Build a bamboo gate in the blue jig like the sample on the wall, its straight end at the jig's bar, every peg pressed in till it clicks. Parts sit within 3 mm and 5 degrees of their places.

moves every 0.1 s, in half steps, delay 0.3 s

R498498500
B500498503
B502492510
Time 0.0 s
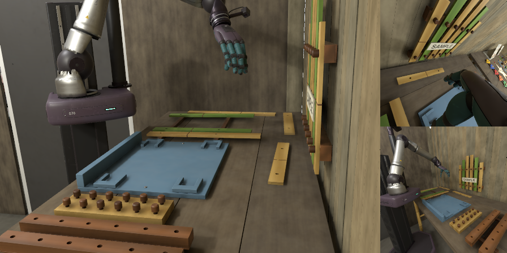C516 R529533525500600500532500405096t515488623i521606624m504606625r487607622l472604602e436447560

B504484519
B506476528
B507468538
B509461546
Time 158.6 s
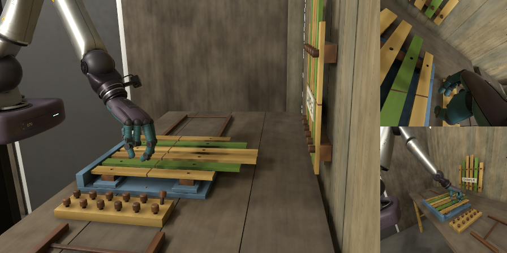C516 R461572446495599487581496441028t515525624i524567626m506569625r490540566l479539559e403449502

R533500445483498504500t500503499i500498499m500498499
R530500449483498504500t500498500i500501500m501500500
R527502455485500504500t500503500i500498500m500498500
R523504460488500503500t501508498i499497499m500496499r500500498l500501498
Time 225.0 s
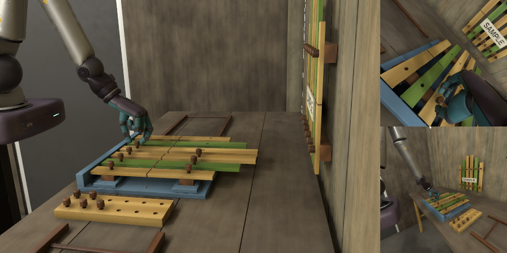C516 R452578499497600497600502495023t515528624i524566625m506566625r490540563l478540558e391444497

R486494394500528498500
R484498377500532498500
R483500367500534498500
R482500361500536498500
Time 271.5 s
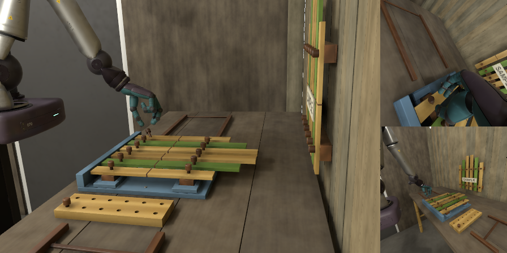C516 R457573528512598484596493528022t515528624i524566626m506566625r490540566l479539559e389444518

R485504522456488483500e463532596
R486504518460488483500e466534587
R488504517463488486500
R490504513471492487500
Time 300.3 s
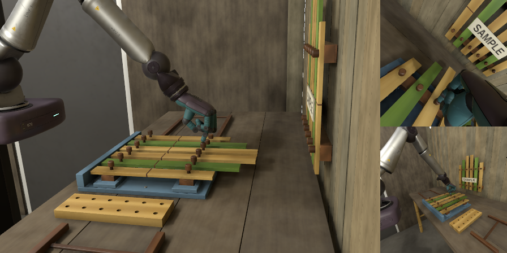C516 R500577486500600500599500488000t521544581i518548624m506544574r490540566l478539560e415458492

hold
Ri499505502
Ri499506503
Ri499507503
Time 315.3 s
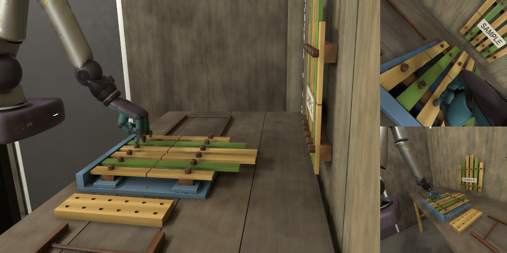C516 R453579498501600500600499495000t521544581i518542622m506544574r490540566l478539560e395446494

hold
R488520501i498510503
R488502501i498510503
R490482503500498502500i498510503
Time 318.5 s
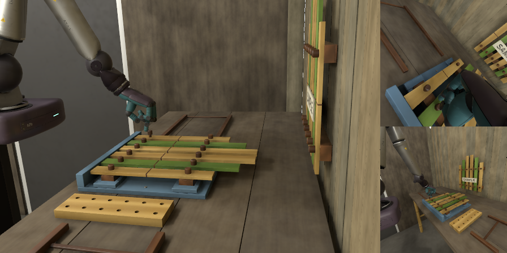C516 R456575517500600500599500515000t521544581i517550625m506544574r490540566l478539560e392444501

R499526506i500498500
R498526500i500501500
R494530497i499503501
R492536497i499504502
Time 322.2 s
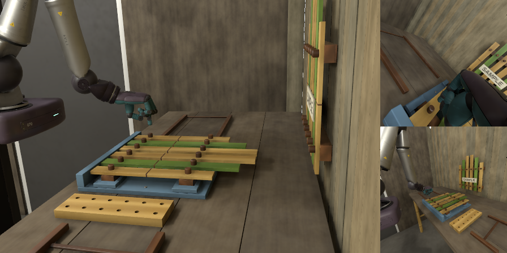C516 R459573526536593508591463520000t521544581i517547624m506543574r490540566l478539560e403450498

R492526497
R494522499
R498520500
R502518500
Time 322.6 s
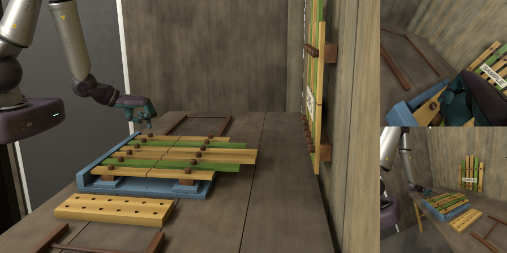C516 R458576525536593508591463520000t521544581i517547624m506543574r490540566l478539560e407452498

R504518500
R504518500
R502520500
R502520500
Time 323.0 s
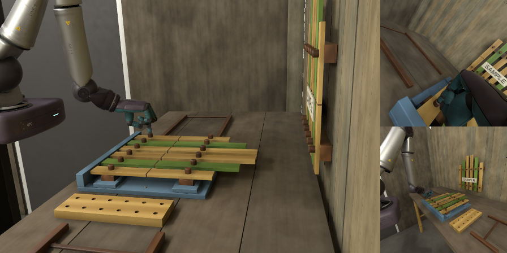C516 R458579525536593508591463520000t521544581i517547624m506543574r490540566l478539560e412455498

hold
R502520500
hold
Ri499503501
Ri499504501
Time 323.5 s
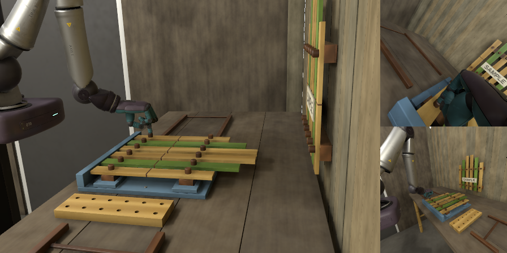C516 R459580525538592508590461520000t521544581i518546624m506543574r490540566l478539560e413457498

R500516500
R496508498
R494498497i499503501
R492488497i499504501
R492480497i499505502
R494474499497500506500i499505502
R496476500497500512500i500503501
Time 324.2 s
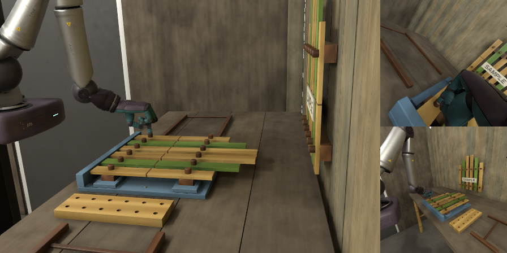C516 R459580525537593508590462520000t521544581i517546624m506544574r490540566l478539560e413456498

R500478502496500520500i500499500
R502482502495500530500
R504482502492500537500
R502482502492500537500
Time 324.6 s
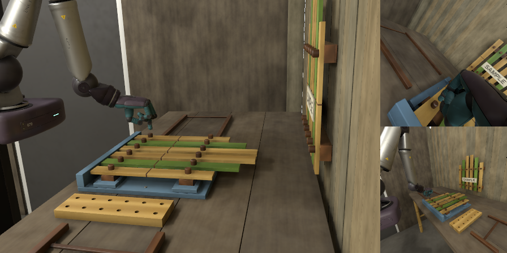C516 R458577525534594507591465521000t521544581i517550625m506544574r490540566l478539560e407452499

R502482500492500535500
R500486500493500529500
R500488500495500522500
R500492502496500514500
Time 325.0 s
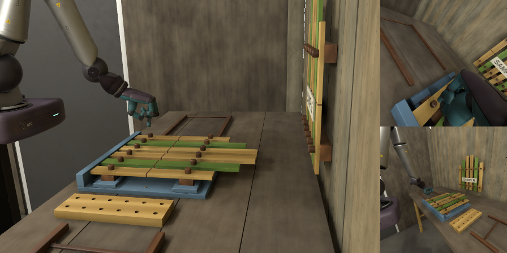C516 R458574526513599503597486522000t521544581i517547624m506543574r490540566l478539560e396446501

R498496500499500508500
R498498500
hold
hold
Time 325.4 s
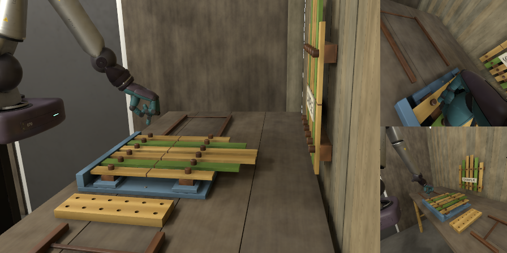C516 R458572526502600500598498522000t521544581i517547624m506544574r490540566l478539560e391444503

hold
Rt500501502i500504501m500500501
Rt499499516i498517504m499501511
Rt497482537i499537504m499514534
Rt495453541i502551500m499544547l501500500
Rt496449527i505539498m500557538
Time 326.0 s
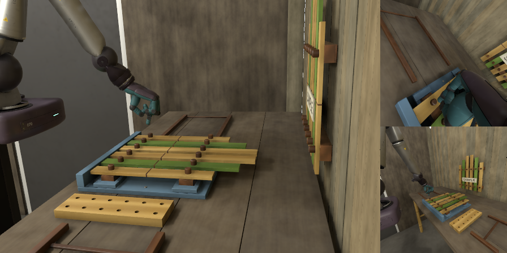C516 R458572526500600500598500522000t521544581i517547624m506543574r490540566l478539560e391443503

Rt497461507i506526496m501543517
Rt499482498i505514497m501524502
Rm501511499
hold
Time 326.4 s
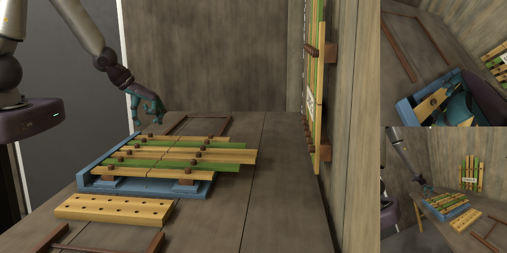C516 R458572526500600500598500522065t516506626i519592628m505580623r490540566l478539560e391443503

hold
R498502498t500513501i500489500m500488500
R498504498t500516501
R498508500t500514501i500489500m500488500
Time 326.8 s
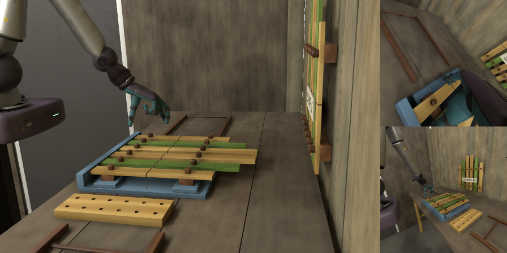C516 R458572526500600500598500522096t515489623i523604625m506605625r490540566l478539560e391443503

R498508500t499511500i501490500m500488500
R498510500t499513500i500488500m500488500
R498508498t500513500i500489500m500488500
R498508498t500511500i500489500m500488500
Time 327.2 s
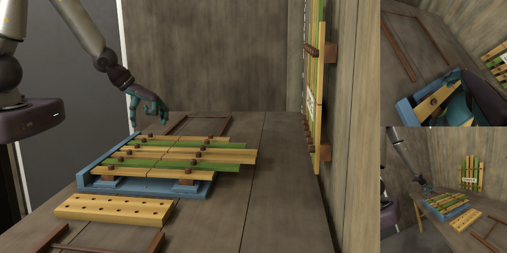C516 R458573526500600500598500522075t516503625i523592625m506594625r490540566l478539560e392444503

R498508498t500509500i500488500m500488500
R498508500t500509500i500488500m500488500
R498508500t500509500i500494500m500495500
R498508500t500503500i500495500m500495500
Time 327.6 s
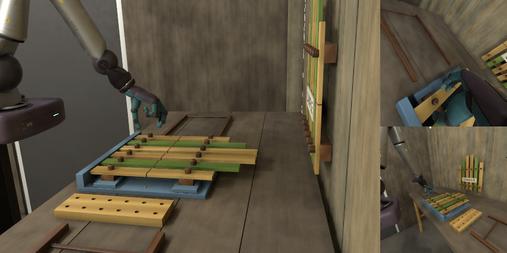C516 R458575526500600500598500522047t515517625i524579626m506579625r490540566l478539560e394445503

R498508498i500498500m500499500
R498508498t501507498i500494499m500495499r500500499l501501499
R498508498t500501500i500499500m500499500l501500500
R496510500t501509498i500496499m500496499r500500499l500500499
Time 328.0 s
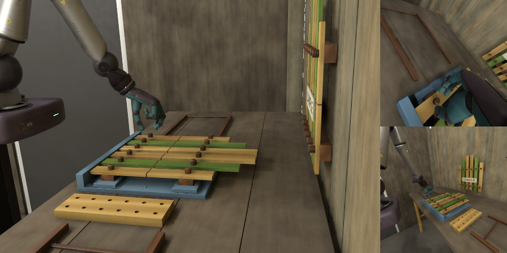C516 R458576526500600500598500522027t515526625i524568626m506569625r490540566l478539560e396445503

R496508500t500498500i500502500m500500501r500500501l500500501
R496508500t500498500
R498506500
hold
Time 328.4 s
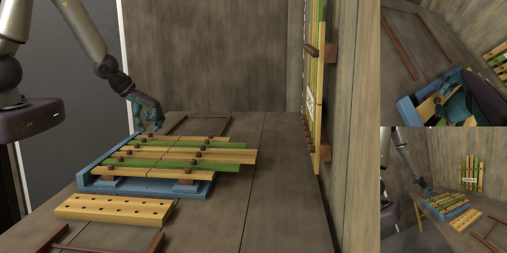C516 R458578526500600500598500522021t515529624i524564625m506566625r490540566l479539559e397446503

R498504498r500500499
R498504498
R498506498
R498506500
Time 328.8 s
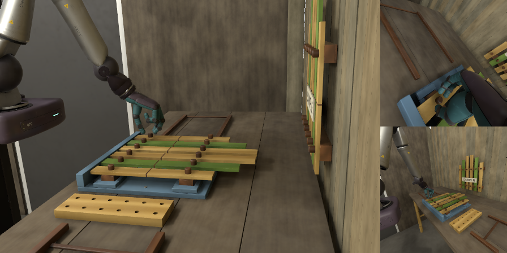C516 R458579526500600500598500522023t515528624i524566625m506566626r490540567l479539560e399447503

hold
R498504500
R498502498
hold
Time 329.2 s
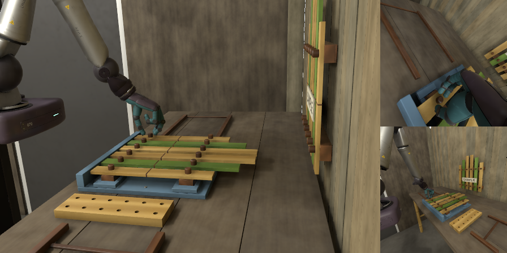C516 R458580526500600500598500522023t515528624i524566625m506566626r490540566l479539560e400448503

hold
hold
Rt500504500i500496500m500494499
hold
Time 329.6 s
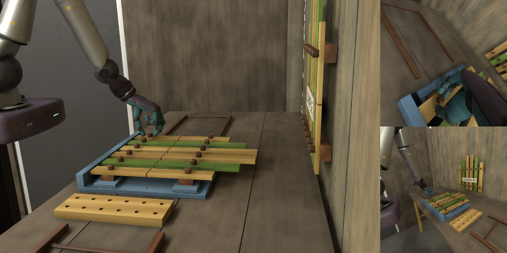C516 R458581526500600500598500522023t515528624i524566625m506566626r490540566l479539560e401448503

Ri500496500
Rt500503500i500495500m500495500
Rt500503500m500501500
Ri500495500
Rt500503500i500497500
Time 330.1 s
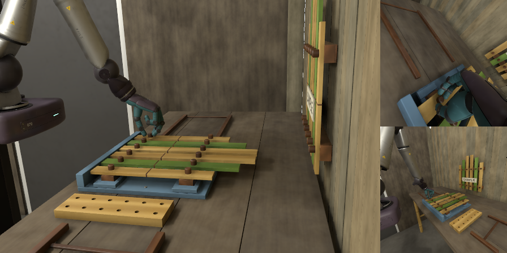C516 R458581526500600500598500522015t515531624i524562625m506561625r490540566l479539560e401448503

Rt500503500i500500499
Rt500504500i500501499
Rt500502499i499496499m500498499l500500499
Rt500503499i499494499m500497499r500500498l500500497
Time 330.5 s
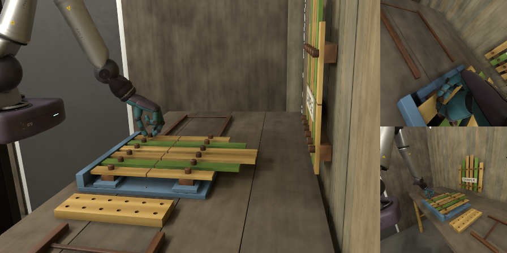C516 R458581526500600500598500522011t515534624i524559626m506562625r490540566l479539560e401448503

Rr500500497
Rt500504499r500500497
Rt501506499r500500497l501501497
R496496498t501507498i499495499r500500497
R496494498t501508497m500497499r500500497
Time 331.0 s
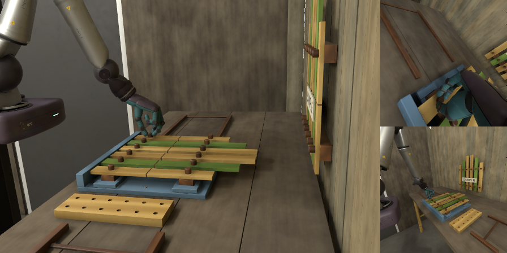C516 R458581526500600500598500522009t515535624i524558625m506560625r490540563l478539557e401448503

R498492498i499494498m500496499r500500497l500500498
R498492498t501507498i498493498l500500498
Rt500503499i499495498m500497499r500501498l500501498
hold
Rt500502500r499502500
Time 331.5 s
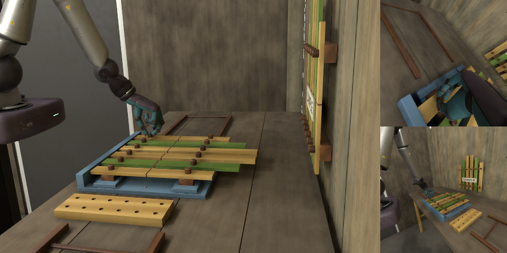C516 R458581526500600500598500522006t515538623i524557626m506560625r490540560l479540554e400448503

Rt500503499
Rt500501500l500500501
Rt500502499
Rt500502499
Rt500499500i500501500m500500499r500500502l501500501
Rt499493501i500507501m500504500r500500503l500500502
Rt499488502i500511501m500506501r500500504l501498504
Rt499488502i501511501r500501503
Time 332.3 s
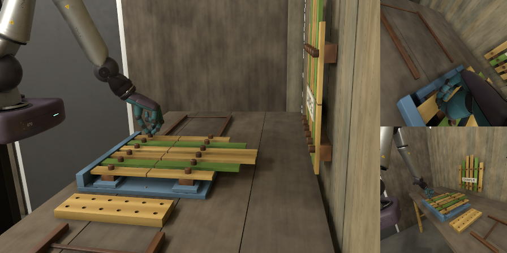C516 R458580526500600500598500522001t516540622i524554624m506559624r490542559l478541553e400447503

R498498500t500493501i500507500r500500502l500499503
Ri500502500r500500502l500500502
Rm500501500l500500502
Rr500499501
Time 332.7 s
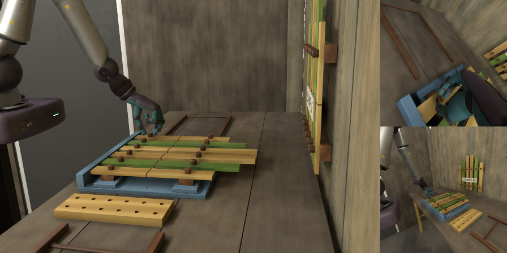C516 R458580526500600500598500522020t515529624i524564625m506564625r490542563l479539557e400448503

Rr500499501
hold
Rr500499501
hold
R498502498
R498506498
R498508500
R498506500
R498504500
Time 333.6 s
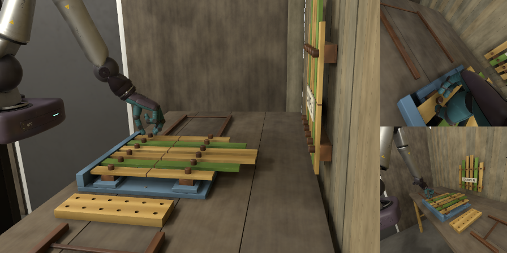C516 R458580526500600500598500522022t515528624i524565625m506565625r490540566l478539559e400447503

hold
R498502498
hold
hold
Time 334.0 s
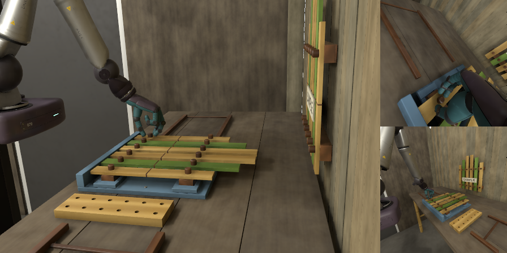C516 R458581526500600500598500522022t515528624i524565625m506565625r490540566l478539559e401448503

hold
Rt500504500i500496500m500495500
hold
Rt500504500i500495500m500495500
Rt500504500i500495500m500495500
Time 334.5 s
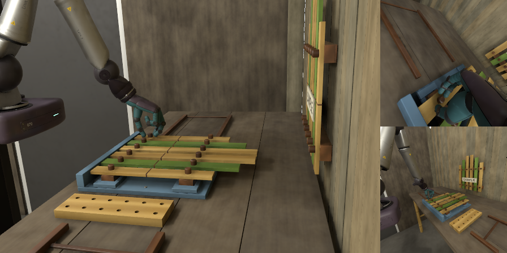C516 R458582526500600500598500522022t515528624i524565625m506565625r490540566l478539559e402449503

Rt500504500i500495500m500495500
Rt500504500i500495500m500500499
Rt499500500i500498500m500498499
Rt500506498i499497499m500495498r500500499
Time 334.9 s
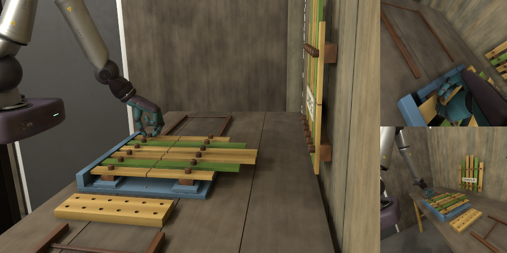C516 R458582526500600500598500522013t515532624i524560625m506560626r490540566l478539559e402449503

Rt501512496i498495497m500492497r500500497l501500497
Rt502514495i498493497m499492496
Rt502514495m499492496r500500497
R496496500r500500497l501500498
Rm500492497l501500498
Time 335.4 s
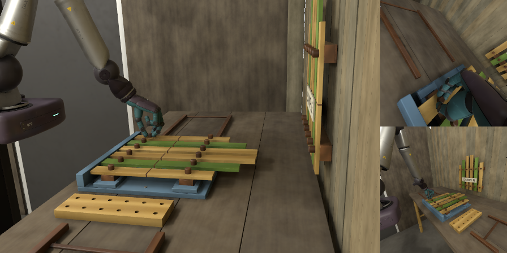C516 R458582526500600500598500522009t515534624i524557626m506559625r490540565l478539559e402449503

R496494500r500500497l500500498
R496492498t502514495i499492497m500491496r500501497l500500498
Rl500500498
R498492500r500501497l500501498
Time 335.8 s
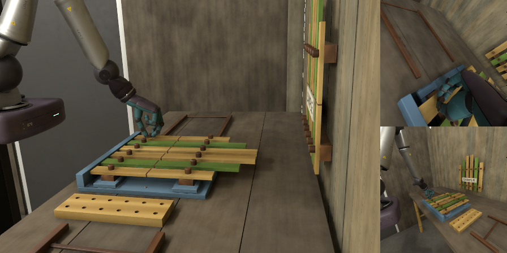C516 R458582526500600500598500522007t515536624i523558625m506559625r490540561l479539555e402449503

R498492500m499490496l500501498
hold
Rr500501499l500501499
hold
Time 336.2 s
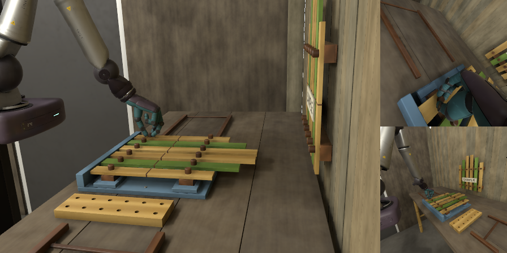C516 R458581526500600500598500522007t515536623i524557625m506559625r490541558l479540553e401448503

hold
R498496498m500489495r500501499l500501499
R498498498
R498500498
R498502500
R498502500
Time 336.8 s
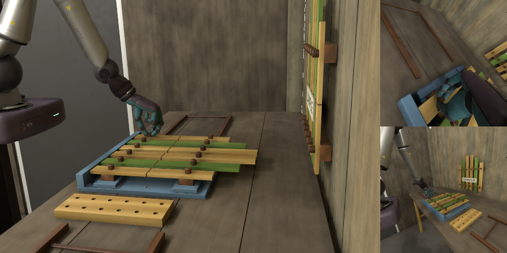C516 R458581526500600500598500522007t515536623i524556625m506559626r490542556l478541551e401448503

hold
R496500498
hold
Rt502512496i498495498m500491495
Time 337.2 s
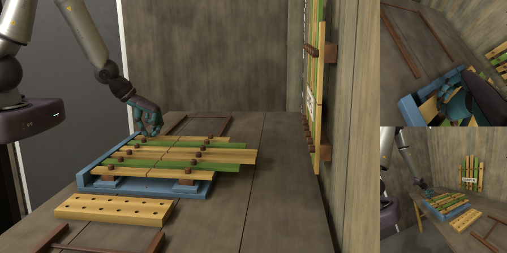C516 R458582526500600500598500522007t515536624i524556625m506559626r490543556l478542550e401448503

Rt501509497i498496499m500492496r499501500
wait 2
Rt501505499i500498499m500496498
Rt500501500i500500499m500499500r501499500
Rt500498500i500502500m500502500
